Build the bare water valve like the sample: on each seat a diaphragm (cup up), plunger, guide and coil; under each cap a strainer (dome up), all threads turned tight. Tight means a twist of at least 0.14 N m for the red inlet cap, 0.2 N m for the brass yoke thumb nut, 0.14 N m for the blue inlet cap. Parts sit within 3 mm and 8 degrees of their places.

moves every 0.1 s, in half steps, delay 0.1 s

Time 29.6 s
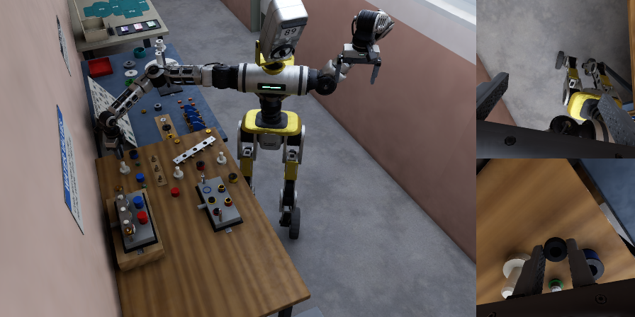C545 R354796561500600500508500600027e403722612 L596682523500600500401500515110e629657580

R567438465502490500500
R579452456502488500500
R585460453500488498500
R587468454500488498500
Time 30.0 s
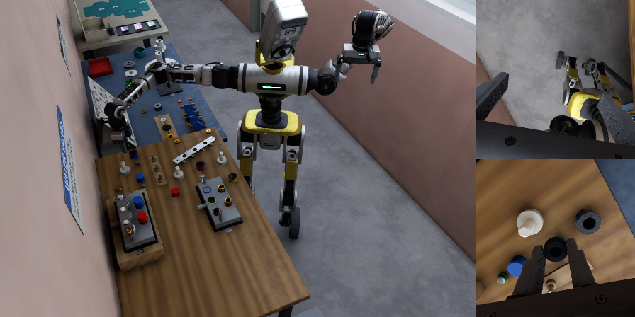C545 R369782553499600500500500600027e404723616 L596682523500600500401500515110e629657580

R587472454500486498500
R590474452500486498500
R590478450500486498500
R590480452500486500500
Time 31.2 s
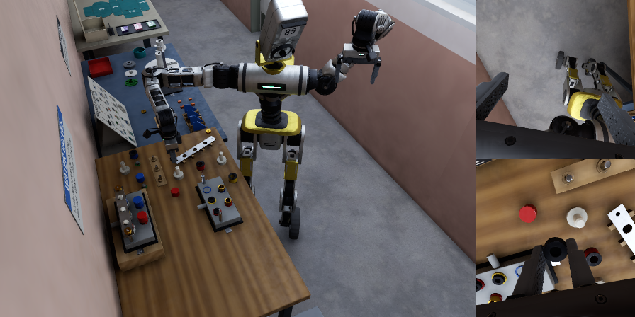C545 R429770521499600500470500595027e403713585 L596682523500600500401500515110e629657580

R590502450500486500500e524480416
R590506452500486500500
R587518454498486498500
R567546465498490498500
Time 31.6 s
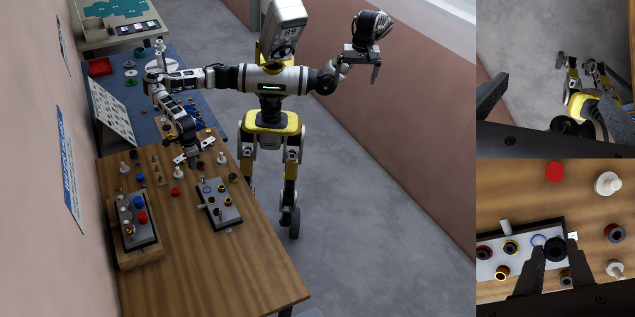C545 R452772508500600500458500591027e410710566 L596682523500600500401500515110e629658580

R542568476500492500500
R520570489500494500500
R504558499
R500532502498498500500
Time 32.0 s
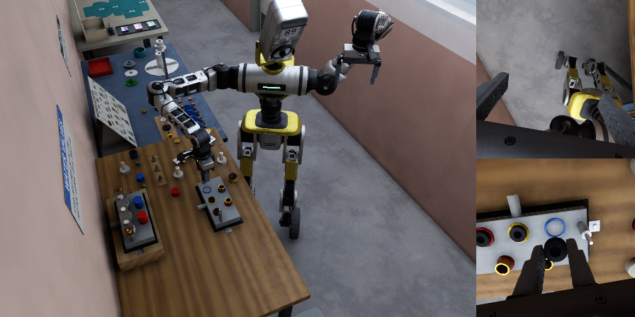C545 R458786505500600501454499589027e413715559 L596682523500600500401500515110e629658580

hold
R500500500
hold
R498502500
R500514500
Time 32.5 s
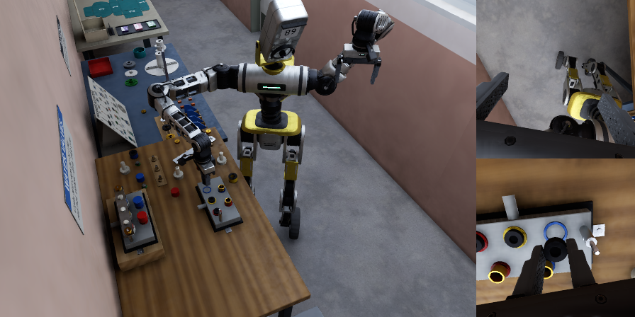C545 R457787505500600500454500589027e413716559 L596682523500600500401500515110e629658580

R500530500
R500542498e505510491
R500546500e505512491
R500536500e505512493
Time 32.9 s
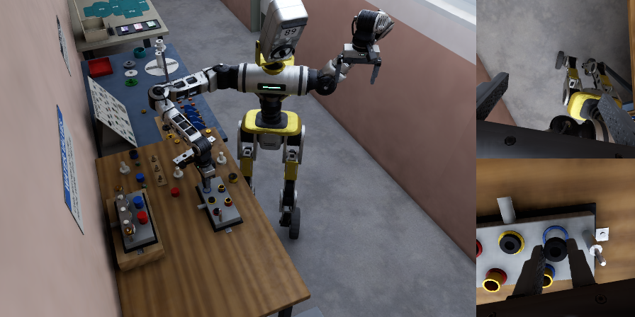C545 R458794505500600500454500589027e414718558 L596682523500600500401500515110e629657580

R500524500
R500512500
hold
hold
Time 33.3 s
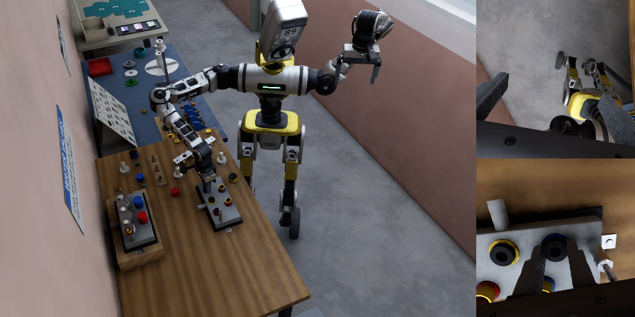C545 R458799505500600500454500589027e414719557 L596682523500600500401500515110e629658580

R500500500500500500509
hold
hold
hold
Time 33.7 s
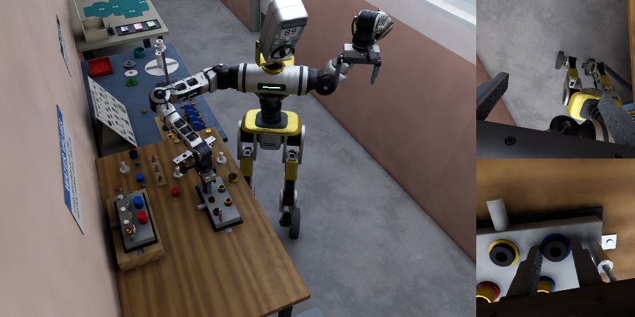C545 R458799505500600500454500589036e414719557 L596682523500600500401500515110e629658580

R500496500
R500476500
R500452500
R502426500500502500500
R498406500500504500497
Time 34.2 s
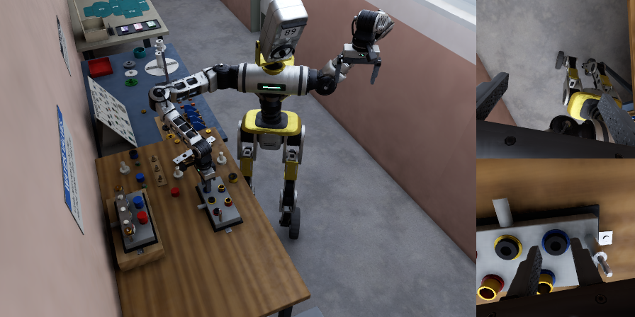C545 R458792505500600500454500589036e413716559 L596682523500600500401500515110e629658580

R485402506500506500500
R470414514502506500500
R444444525502508500500e477482549
R420476535500508500500e468496572
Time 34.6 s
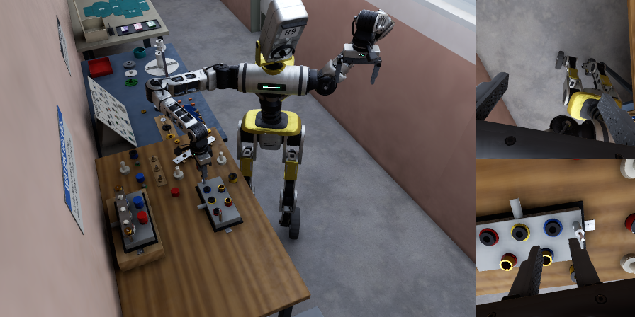C545 R453772507500600500458500591033e409710567 L596682523500600500401500515110e629658580

R409500542500506500500
R407516542502506500500
R410530540502508500500
R412538538500508500500
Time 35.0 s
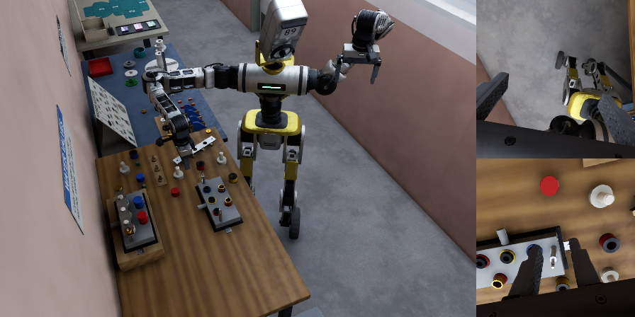C545 R433773516500600500463500593033e403714584 L596682523500600500401500515110e629658580

R416544539500508500500
R420548535500508502500
R425558534500506502500
R433564529500506500500
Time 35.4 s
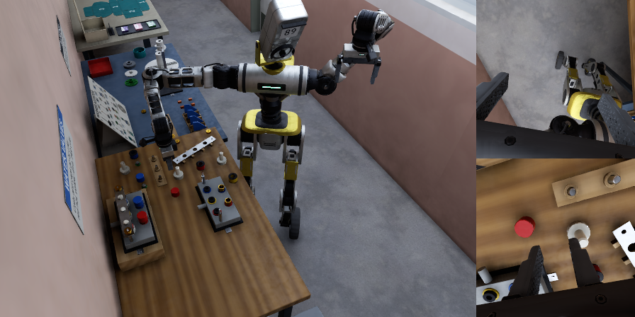C545 R413785526500600500469500595033e402718596 L596682523500600500401500515110e629658580

R453560520
R474548511
R489528505500502502500
hold
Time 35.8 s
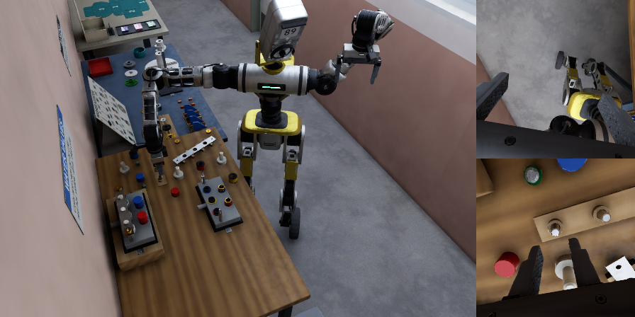C545 R405795529500600500471500596033e402720598 L596682523500600500401500515110e629658580

R500500500500500500500
hold
hold
R494516497
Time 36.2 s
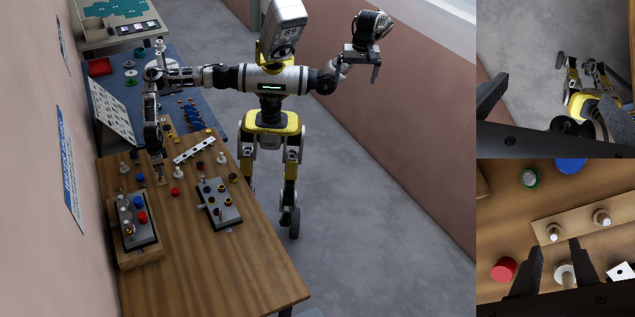C545 R405795529500600500471500596033e402720598 L596682523500600500401500515110e629658580

R491534495
R492540497
R496536499
R500522500
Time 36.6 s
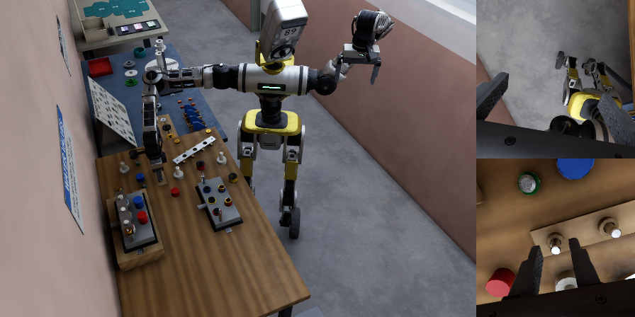C545 R404803528500600500471500596033e402721595 L596682523500600500401500515110e629657580

hold
hold
R500498500500500500467
hold
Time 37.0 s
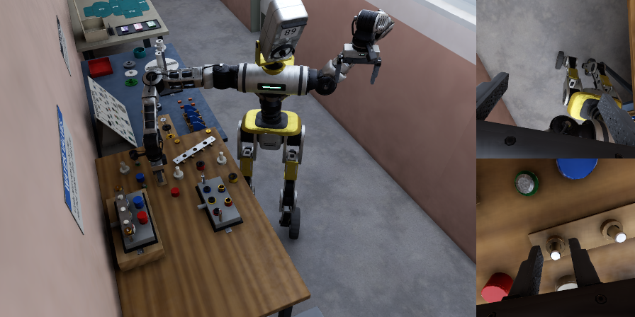C545 R404804528500600500471500596028e402721594 L596682523500600500401500515110e629657580

hold
hold
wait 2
R500476500
R505454497
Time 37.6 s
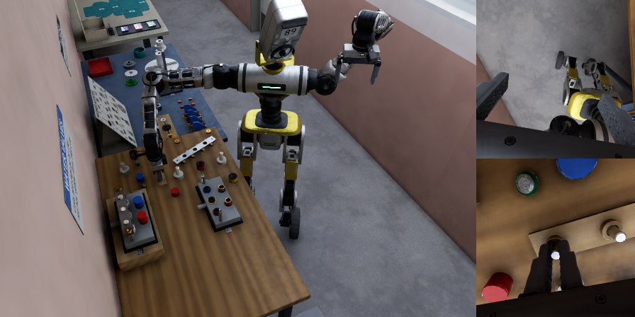C545 R404802528500600500471500596011e402721595 L596682523500600500401500515110e629658580

R530454476500498500500
R559466452500496500500e502486454 Le500500498
R575476440500494500500e507484434
R577480438500492500500e512486427
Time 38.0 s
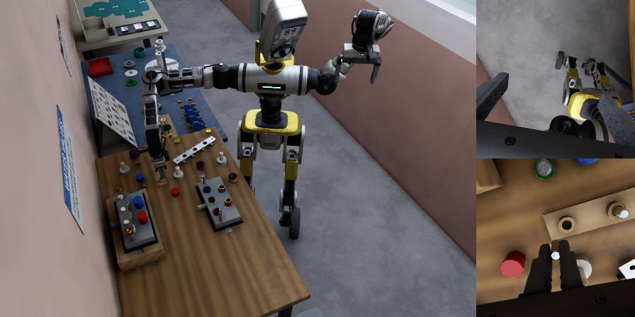C545 R415794519500600500469500595011e403718587 L596682523500600500401500515110e629658580

R579484438500492500500
R580486436500492500500
R580488436500490498500
R578486436500490498500
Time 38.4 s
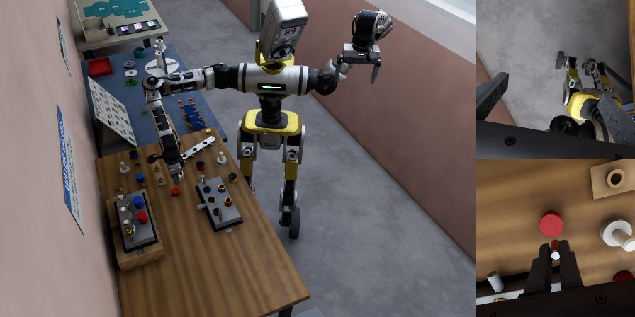C545 R430791507500600500463499593011e408716570 L596682523500600500401500515110e629658580

R578486436498490500500
R580488436498490500500
R579488438500490500500e553492423
R579488438500490500500e559488427
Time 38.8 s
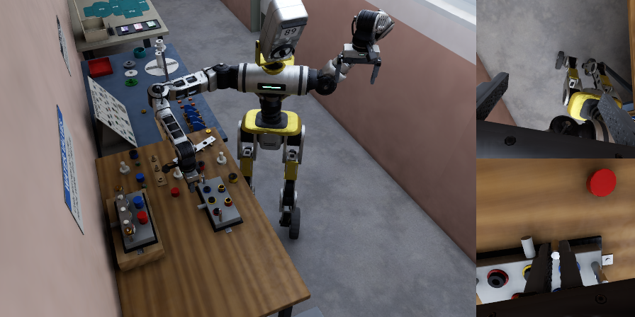C545 R448788492500600500456500590011e418715552 L596682523500600500401500515110e629657580

R578488436498490500500
R575488438498492500500
R563488450500494500500
R547494464500496500500
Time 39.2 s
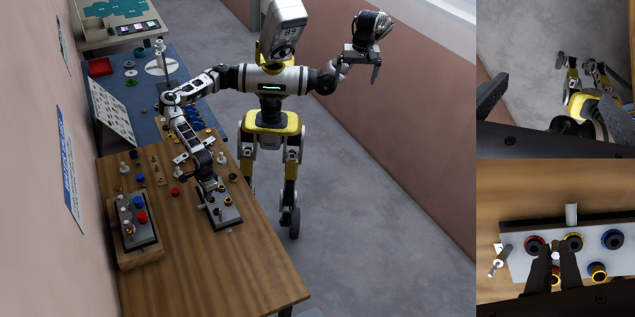C545 R465785479500600500450500587011e431714539 L596682523500600500401500515110e629658580

R523496481
hold
hold
R500500500
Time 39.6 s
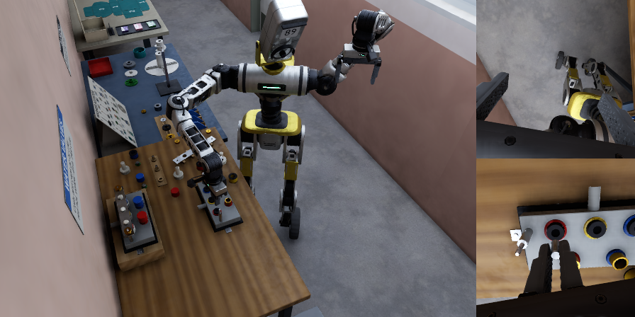C545 R469785475500600500449500586011e434715537 L596682523500600500401500515110e629658580

R500502500
R500516500
R500530500
R500538500
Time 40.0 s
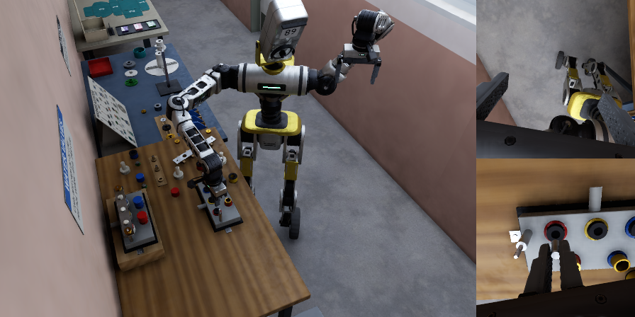C545 R469788475500600500449500586011e435716536 L596682523500600500401500515110e629658580

R500538500
R500532500
R500524500
R500512500
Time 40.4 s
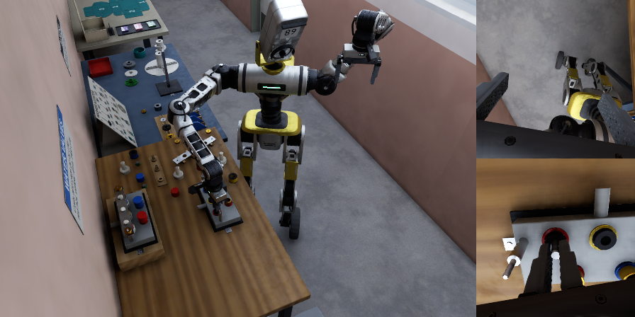C545 R469795475500600500449500586011e436720536 L596682523500600500401500515110e629658580

hold
hold
R500502500500500500510
hold
hold
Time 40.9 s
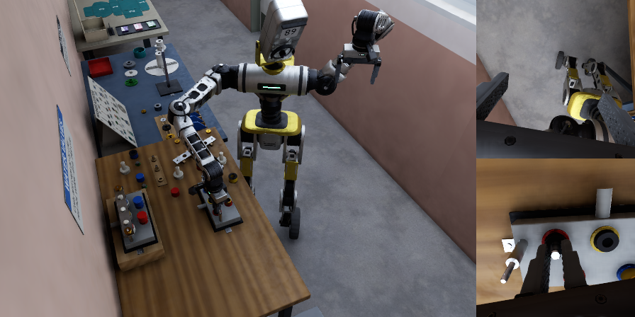C545 R469796475500600500449500586021e436720536 L596682523500600500401500515110e629658580

hold
R500486500
R500464500
R495440505500502500500
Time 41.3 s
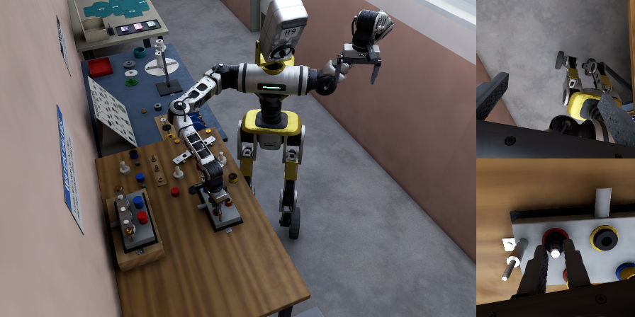C545 R469792475500600500449500586021e435719536 L596682523500600500401500515110e629658580

R488420512500506500500
R468430530500510500513
R444462553500512500500
R428490567502516500500
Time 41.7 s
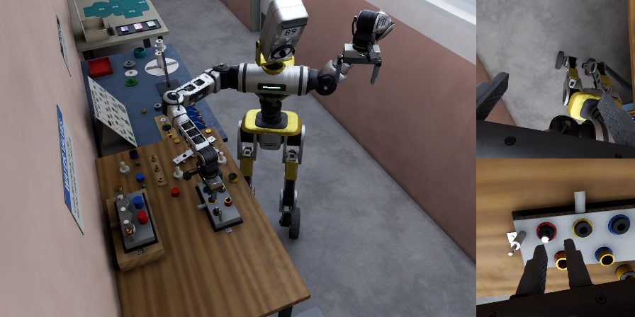C545 R462778482500600499455500589034e426712544 L596682523500600500401500515110e629658580

R423502572502518500500e433494573
R425506572500518500500e439496578
R427508573500518500500e444502583
R425512572502520500500e452508582
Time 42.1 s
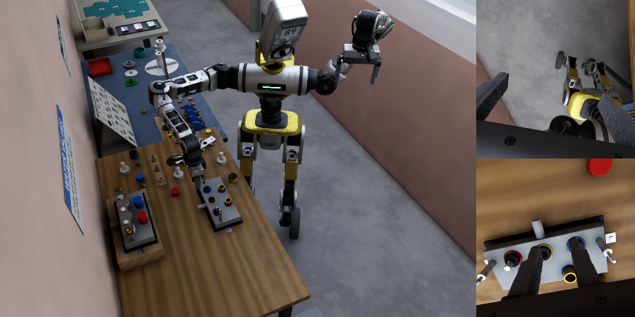C545 R445779498500600499468500595034e412711561 L596682523500600500401500515110e629658580

R426514570502520500500
R426514570500518500500
R426516570500518500500
R426518570502518500500
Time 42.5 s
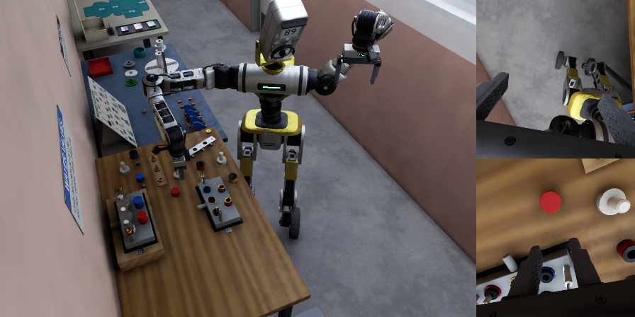C545 R429783514500600499482501598034e404715581 L596682523500600500401500515110e629658580

R426520570502518500500
R428520571500520500500
R428522571500520500500
R428526569500518500500
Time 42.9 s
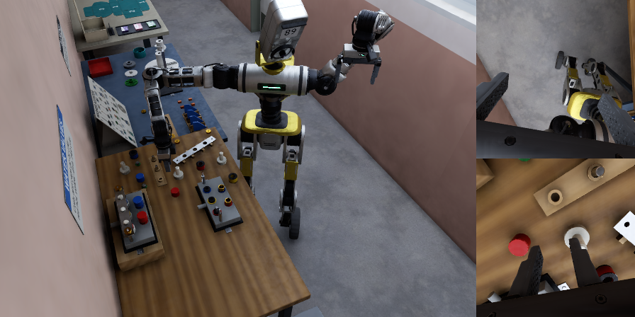C545 R410788532500600500499500600034e402719601 L596682523500600500401500515110e629658580

R428530569502514500500
R437530560502512500500
R453530544500508500500
R472524526500504502500
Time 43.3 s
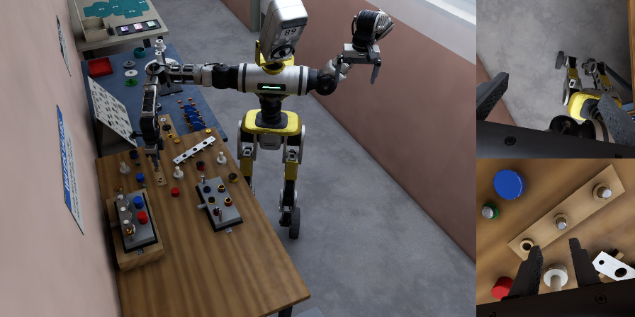C545 R399794543501600500506500600034e403721613 L596682523500600500401500515110e629658580

hold
hold
R500500498
hold
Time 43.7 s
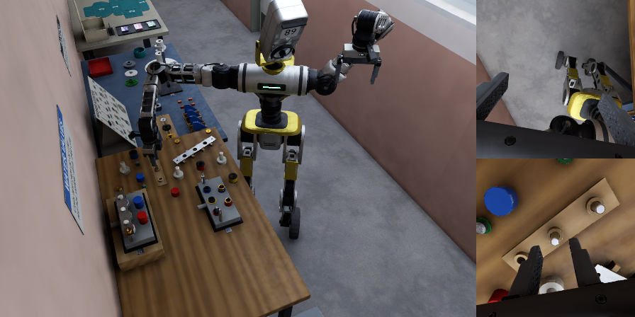C545 R398795545500600500507500600034e404721614 L596682523500600500401500515110e629658580

R500510500
R500526498
R500538498
R500538500
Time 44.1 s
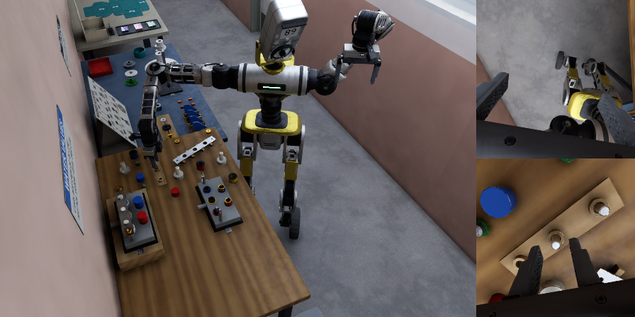C545 R398800544500600500507500600034e403721612 L596682523500600500401500515110e629658580

R500528500
hold
R500502500
R500500500500500500466
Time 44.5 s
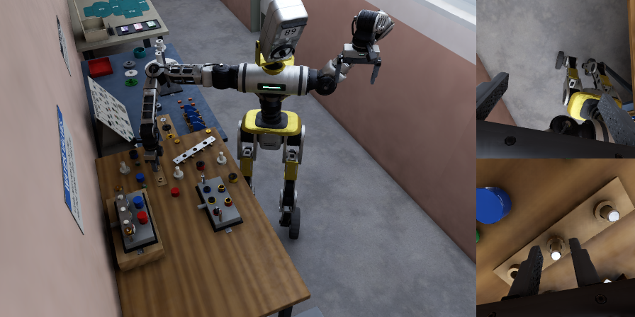C545 R398804544500600500507500600034e403721610 L596682523500600500401500515110e629658580

hold
hold
hold
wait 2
R500476500
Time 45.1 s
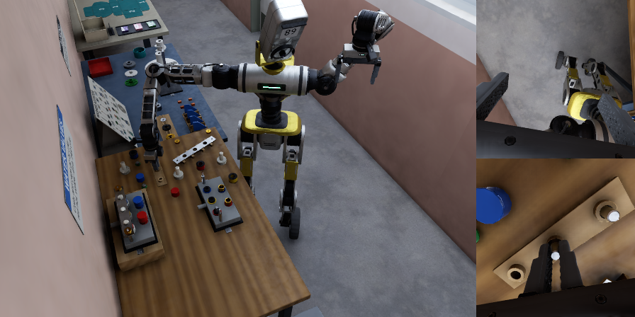C545 R398804544500600500507500600011e403721610 L596682523500600500401500515110e629658580

R505454495
R532454474500496500500
R561464452500490500500
R575474440500486500500
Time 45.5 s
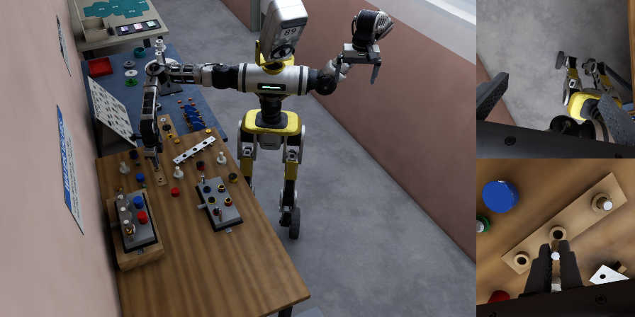C545 R402796540500600500505500600011e403721608 L596682523500600500401500515110e629658580

R578482436500482498500
R580486436500480498500e499484421 Le502500500
R580486434500478500500e504478416
R578484434500476500500
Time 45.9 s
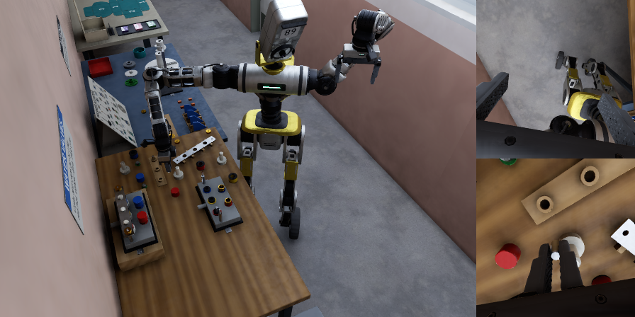C545 R420792526500600500491500600011e402717591 L596682523500600500401500515110e629658580

R580488436500476500500
R580488436498478500500
R580486434498478498500
R580486434500476498500
